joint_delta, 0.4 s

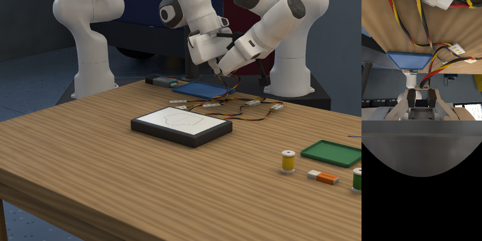R joints 24 16 21 128 -3 14 -11, 491 87 94, 22 34 -92, 84 -54 1, 23. L joints 22 13 -7 124 49 69 43, 509 113 93, -39 -60 -70, 84 -54 0, 20. Camera 2221 7 520, -95 -2 -32, -1 100 -3

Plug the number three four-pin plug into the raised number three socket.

R501500499500499500501515 L500500500500500499500481
